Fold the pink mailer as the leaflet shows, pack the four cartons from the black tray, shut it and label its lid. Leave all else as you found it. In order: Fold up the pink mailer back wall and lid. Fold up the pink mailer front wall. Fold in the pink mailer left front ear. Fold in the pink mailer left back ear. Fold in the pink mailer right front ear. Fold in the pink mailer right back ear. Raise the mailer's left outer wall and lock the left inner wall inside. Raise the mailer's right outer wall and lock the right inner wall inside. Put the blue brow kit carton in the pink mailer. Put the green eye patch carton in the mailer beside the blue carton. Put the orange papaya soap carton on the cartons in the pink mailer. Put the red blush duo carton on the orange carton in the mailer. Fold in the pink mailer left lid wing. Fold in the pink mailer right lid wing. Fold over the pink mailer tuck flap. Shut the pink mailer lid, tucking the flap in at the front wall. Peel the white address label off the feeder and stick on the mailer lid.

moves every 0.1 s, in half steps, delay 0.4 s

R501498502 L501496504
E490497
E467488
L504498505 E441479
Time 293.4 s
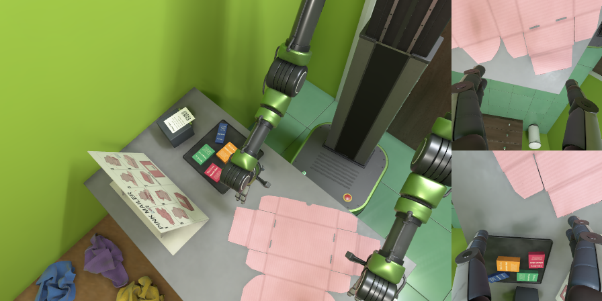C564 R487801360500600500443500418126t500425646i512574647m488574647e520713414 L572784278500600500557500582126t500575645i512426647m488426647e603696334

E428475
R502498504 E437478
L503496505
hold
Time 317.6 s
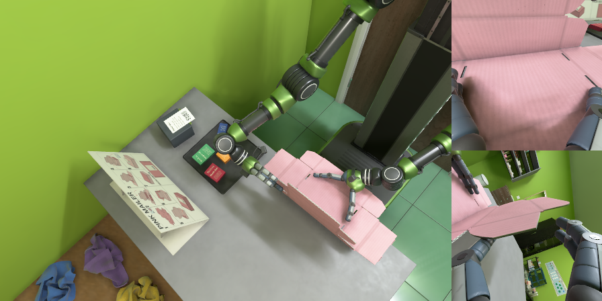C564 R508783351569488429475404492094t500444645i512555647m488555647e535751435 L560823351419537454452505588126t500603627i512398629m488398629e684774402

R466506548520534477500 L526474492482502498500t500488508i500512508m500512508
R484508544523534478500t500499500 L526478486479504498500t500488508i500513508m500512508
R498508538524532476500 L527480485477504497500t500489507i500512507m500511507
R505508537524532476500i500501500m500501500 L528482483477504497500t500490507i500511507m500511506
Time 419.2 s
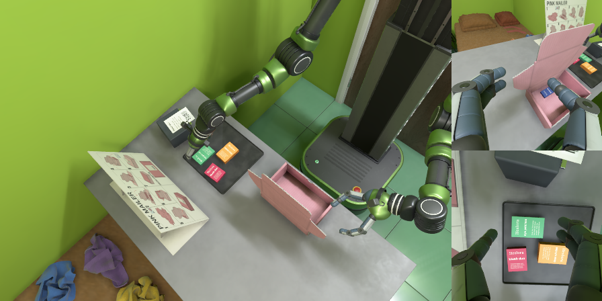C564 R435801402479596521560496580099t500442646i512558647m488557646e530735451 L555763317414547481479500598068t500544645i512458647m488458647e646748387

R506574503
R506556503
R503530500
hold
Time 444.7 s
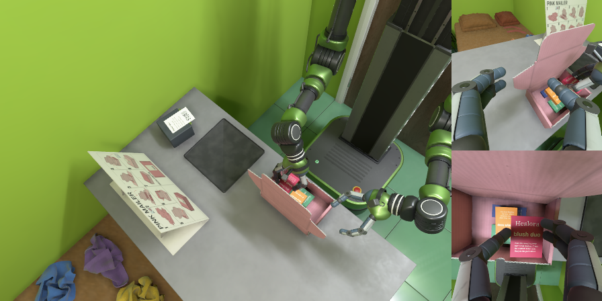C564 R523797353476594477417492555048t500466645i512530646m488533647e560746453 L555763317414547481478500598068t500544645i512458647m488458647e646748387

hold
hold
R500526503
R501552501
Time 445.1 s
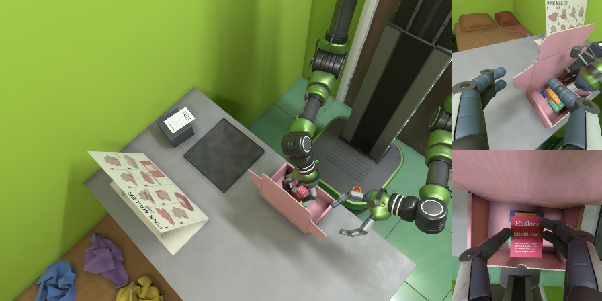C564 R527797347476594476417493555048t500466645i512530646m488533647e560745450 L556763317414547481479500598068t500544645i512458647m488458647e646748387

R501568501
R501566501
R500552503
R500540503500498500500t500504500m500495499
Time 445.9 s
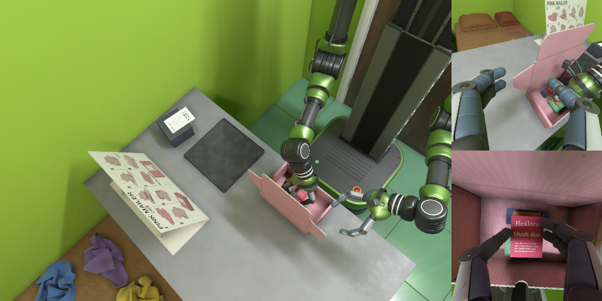C564 R527810347476594476417493555048t500466645i512530646m488533647e560744449 L555763317414547481479500598068t500544645i512458647m488458647e646748387

hold
Rt500497500i500505501m500503500
R501500504t500498500i500506501
R501496504t500497500i500508501m500503500
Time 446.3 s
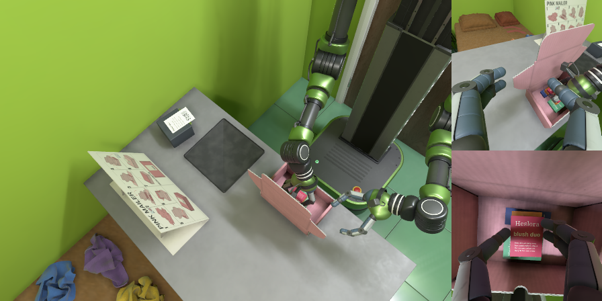C564 R527811347476594476416493554052t500464645i512531646m488535647e560744448 L556763317414547481479500598068t500544645i512458647m488458647e646748387

R500492503t500496500i500511501m500504500
R500482506i500507500
R496454520499498501500i500503500
R490426542498494504500i500499500
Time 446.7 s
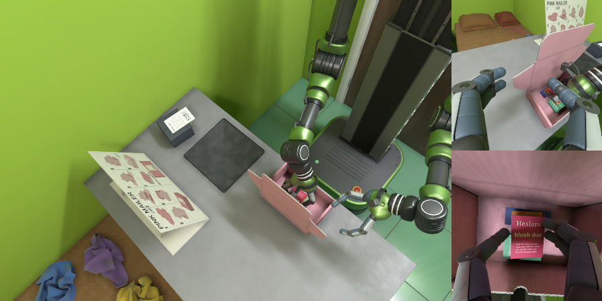C564 R527811347476594476416493554057t500462645i512536647m488537647e560744448 L555763317414547481479500598068t500544645i512458647m488458647e646748387

R469430572498488507500
R445452600498482513500t500504500i500496500m500496500
R428478616498478515500t500510500i500489500m500490500
R425492616498476515500t500503500i500498500m500498500
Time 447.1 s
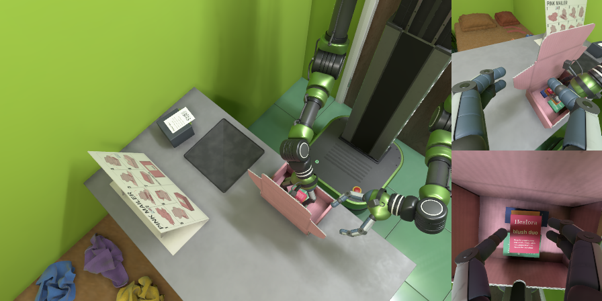C564 R526806349476594475416492553065t500459645i512542647m488540647e560745451 L555763317414547481479500598068t500544645i512458647m488458647e646748387

R446496586500482511500t500502500i500498500m500498500
R470498550t500501500i500499500m500499500
Rt500505499i500495499m500496499
Rt500503500i500496500m500497500
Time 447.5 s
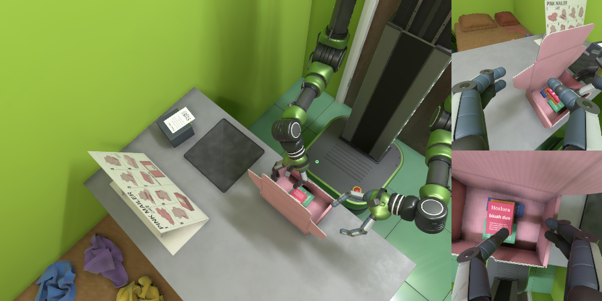C564 R516800366472592471411487544053t500465645i512535647m488534647e563748462 L555763317414547481479500598068t500544645i512458647m488458647e646748387

Ri500498500
Rt500504500i500496500m500496500
R500514500t500501500i500499500m500499500 L494514497
R499538499t500504499i500496499m500497499 L481544485
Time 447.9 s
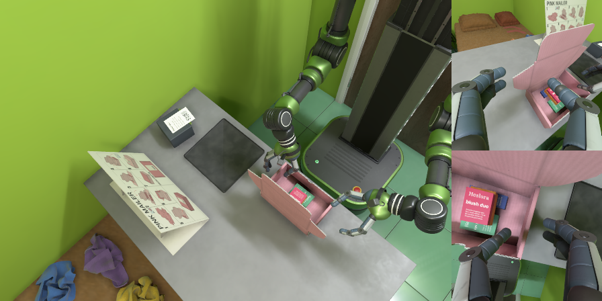C564 R512799372471591470410485540048t500467645i512533647m488533646e563749465 L555763317414547481479500598068t500544645i512458647m488458647e646748387

R497562497t500501500i500499500m500499500 L470572473
R497576497t500504500i500496500m500497500 L462588465
R497578497t500500501i500499500m500500501 L460592463500498500500
R499574499499502501500t500504500i500497500m500497500 L457594466
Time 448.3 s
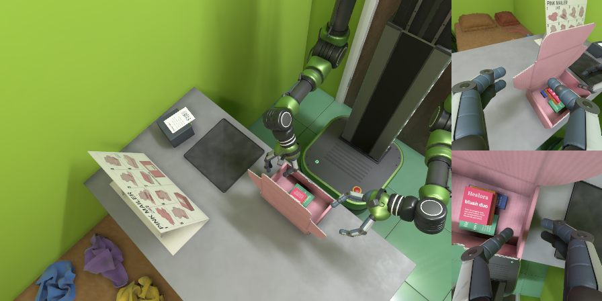C564 R512801372471591470410484540044t500469645i512531647m488531646e563749465 L554765316414547481479500598068t500544645i512458647m488458647e645748386

R499562499t500499500i500499500m500499500 L458578481
R503548500i500500501 L459550505
R503536500i500501500 L459524527
R504530502 L460508542
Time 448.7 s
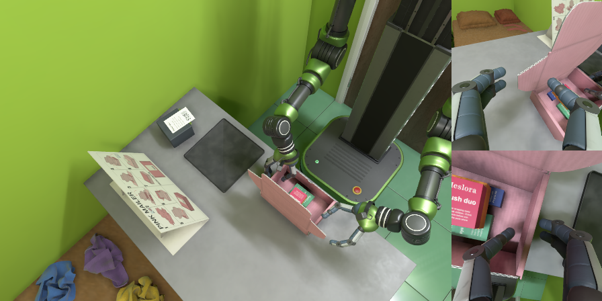C564 R511814371471591470410484540040t500472645i512528646m488529647e562748464 L548780310414546481478500598068t500544645i512458647m488458647e641746379

R503524503t500499501 L476502547500496500500t500497500i500502500m500502500
R501524504 L501502548500492500500t500493500i500505500m500505500
R498522504503500500500t500496502 L522504548500486500500t500497500i500502500m500502500
Rt500494503 L533506548501482499500t500491499i500507499m500507499
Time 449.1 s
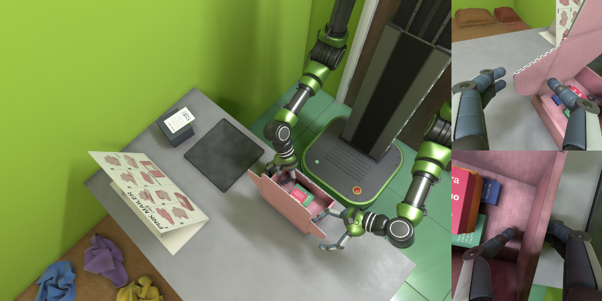C564 R512820370471591469410485541038t500473644i512528647m488528646e562748463 L541786312414547481478500598068t500544645i512458647m488458647e638745378

Rt500493503 L530504554500478500500t500488498i500510499m500511499
Rt500492503 L519504559500474500500t500486497i500511498m500512498
Rt500491504 L503502562500472500500t500490499i500510499m500512499
Rt500490504 L488498563500470500500t500507502i500496501m500502500
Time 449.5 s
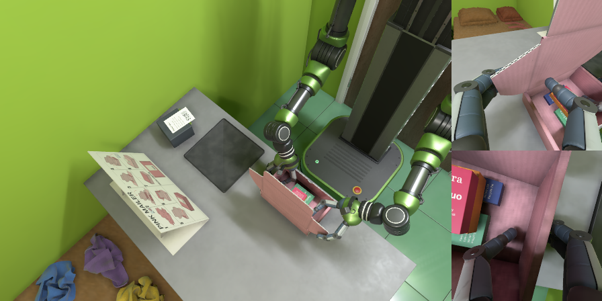C564 R512820370472591468410486540036t500475643i512528647m488528646e561748462 L543787319415547475472500596060t500538645i512462647m488460647e643748387

Rt500489504 L474494560500472500500t500509502i500495501m500501500
Rt500489504 L460492554500476500500i500494501
Rt500488504 L450492543500482500500m500502500
L442492532i500501500m500503500
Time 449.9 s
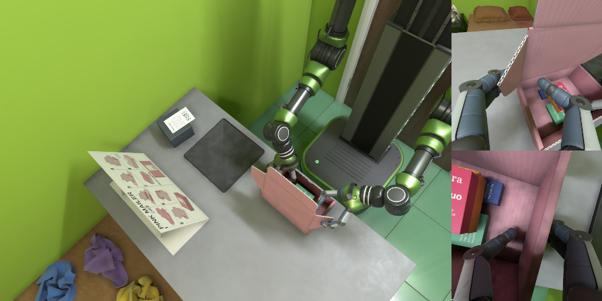C564 R512820370472591468410486540036t500475644i512528647m488528646e561748462 L545787328420547463458500591041t500527644i512470646m488467646e650750399

Rt500487503 L435494522500492500500i500504499m500503500
L432494511i500507499
Rt500486503 L429496503500496500500i500509499m500501500
Rt500485503 L431498493i500510499m500499500
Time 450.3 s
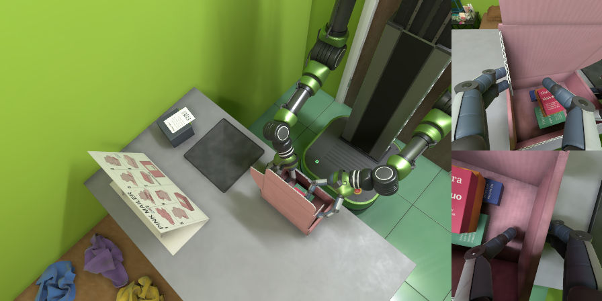C564 R512820370472591468410486540037t500474645i512528647m488528646e561748462 L538786335425547454447500585056t500535645i512459647m488465647e653750403

L444502489500498500500i500510499m500499500
Rt500485503 L464502490i500509500
Rt500484503 Li500506500
hold
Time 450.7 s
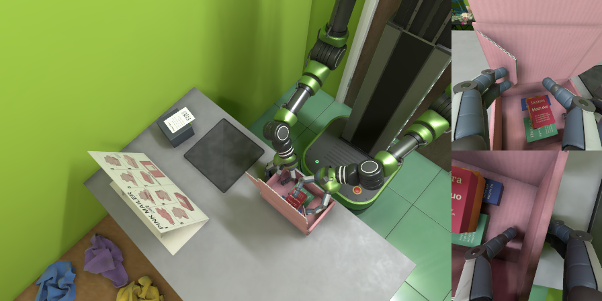C564 R512820370472591468410486540037t500474645i512528647m488528646e561748462 L528785336426547451445500583053t500535645i512463646m488467647e648750399

Rt500484503
Li500500501
Rt500483503 Li500499500
Li500498500
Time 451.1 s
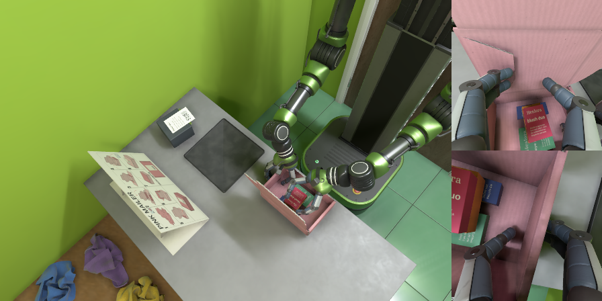C564 R512820370472591468410486540038t500473645i512528647m488528646e561748462 L524786335427547451444500583050t500535645i512470646m488466647e644749397

L497502497i500497500
Rt500482502 L496504493i500497500
Li500496501
Li500496501
Rt500482502 Li500495501
hold
Li500495500
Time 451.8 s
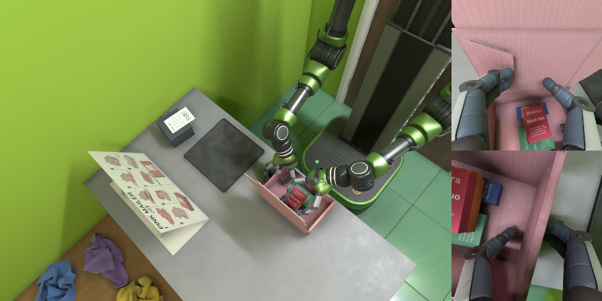C564 R511820370472591468410486540039t500472645i512528647m488528646e561748462 L523786335427547451445500583050t500535645i512469646m488466647e644749396

hold
L510502507
L529502528
Rt500482503 L553500549
L575498561
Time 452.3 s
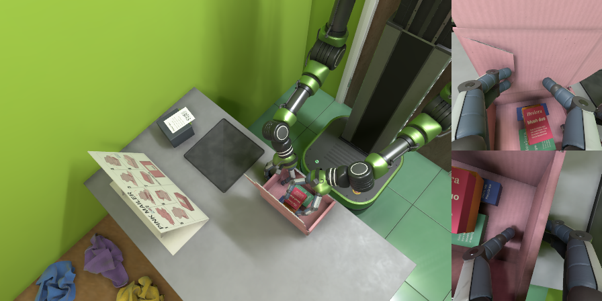C564 R511820370472591468410486540040t500471645i512528647m488528646e561748462 L523786335427547451445500583052t500535645i512466647m488466647e644749396

L593498559501500499500t500499500i500501500m500501500
L600500549502500493500t500495500i500504500m500504500
R506510503t500481503 L594504531505502485500t500494499i500505499m500505499
R505480506 L572512510508504473500t500493499i500506499m500506499
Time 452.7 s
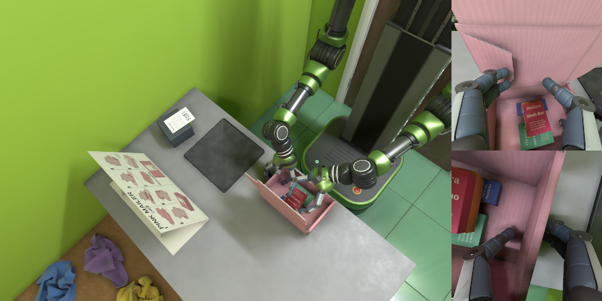C564 R511820370472591468410486540040t500471645i512528647m488528646e561748462 L529786340427547451445500583053t500535645i512463647m488466647e652750402

R508448509 L547520489511504465500t500500501i500501500m500501500
R508420509t500488501 L529524476513504458500t500503501i500501501m500498501
R502400509497498503500t500506498i500499500m500499500 L521524470513504455500t500503501i500502501m500499501
R498398513491496502500t500516496i500496499m500497499 L518524470513506455500t500501500
